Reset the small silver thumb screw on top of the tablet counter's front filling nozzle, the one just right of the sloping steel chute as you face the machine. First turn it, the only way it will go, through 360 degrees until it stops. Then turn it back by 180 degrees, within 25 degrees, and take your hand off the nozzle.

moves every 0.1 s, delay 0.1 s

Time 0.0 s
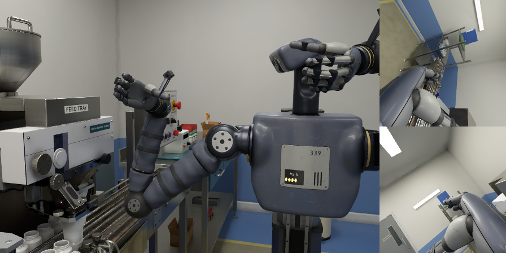C507 R473504454535497406414459469096t515488623i521606624m504606625r487607622l472604602e462595495 L555488408401487497503458591096t515512623i521394624m504394625r487393622l472396602e652519383

hold
Rm500498500
Ri498500500m500481499r500489501l500498501
Ri496500500m500456485r500458494l502476507
Ri495500500m502445462r502437467l506446496
Rm502460457r503450448l507439468
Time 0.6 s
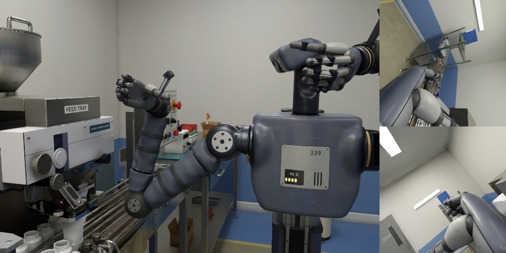C507 R473504454535497407414459469080t515488623i517606624m504560609r488562613l474576609e462595495 L555488408401487497503458591096t515512623i521394624m504394625r487393622l472396602e652519383

Ri498500500m502483469l505462455
Rl501489465
Rm500499494l500500486 L500500500
Rm500500496r500501495l501500495
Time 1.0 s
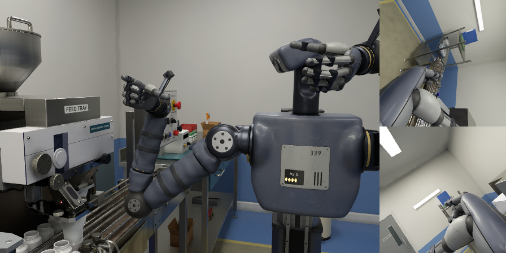C507 R473504454535497407414459469072t515488623i515605624m506544577r490539571l478538563e462595495 L555488408401487497503458591096t515512623i521394624m504394625r487393622l472396602e652519383

R500498500l501501497 L500498500
R500493500r500500498l501500498e500493500 L500493500e500493500
R500487500r500500499l500501499e501487500 L500487500e500487500
R501481500e501481500 L501481501e500481500
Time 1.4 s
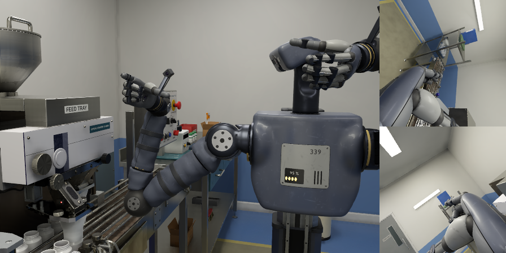C507 R473501454535497407414459469072t515488623i515605624m506544575r490540567l479538560e461592496 L555485407401487497503458591096t515512623i521394624m504394625r487393622l472396602e652516383

R501476500e498476501 L501477501e500478500
R501473500e496473502 L500473500e499475501
R500476501e498476501 L500476500e500477501
R500479500e500479500 L500479500e500479500
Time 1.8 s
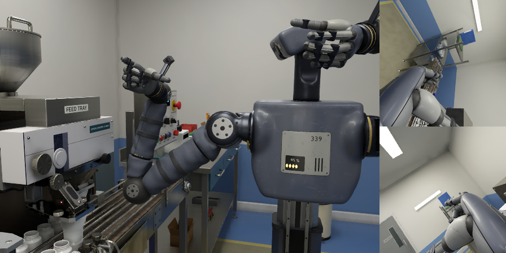C507 R473492454535497407414459469072t515488623i515605624m506544575r490540566l479539560e461584496 L555475408401487497503458591096t515512623i521394624m504394625r487393622l472396602e652509383

R500480500e501480499 L500479500e500480500
R500479500e500479500 L501479500e500479500
R500479500e500479500 L501479500e500479500
R500479500e500479500 L500479500e500479500
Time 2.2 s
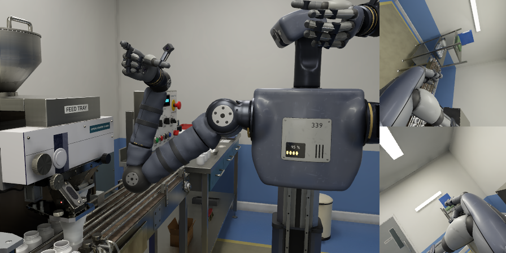C507 R473482454535497407414459469072t515488623i515606624m506544575r490540566l479539560e460572496 L555465408401487497503458591096t515512623i521394624m504394625r487393622l472396602e652497383

R500479500e500480500 L500479500e500479500
R500480500e501480500 L500480500e500480500
R500480500e501480500 L500480500e500480500
R501479500e500480500 L500480500e500479500
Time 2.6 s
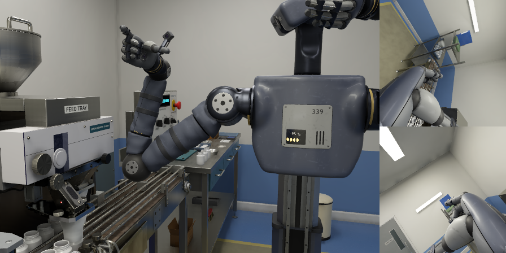C507 R473473454535497407414459469072t515488623i515606624m506544575r490540566l479539560e460563496 L555457408401487497503458591096t515512623i521394624m504394625r487393622l472396602e652489383

R501479500e500479499 L500479500e500479500
R500481500e502481499 L501481500e501480500
R500485500e505486497 L501485500e501483499
R500492500e504492498 L500492500e501489499
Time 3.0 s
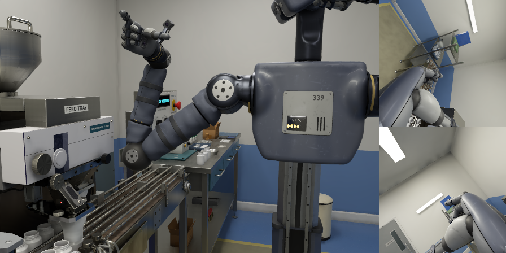C507 R473465454535497406414459469072t515488623i515606624m506544575r490540566l479539560e461555496 L555449408401487497503458591096t515512623i521394624m504394625r487393622l472396602e652480383

Le500496500
hold
R500499500
hold
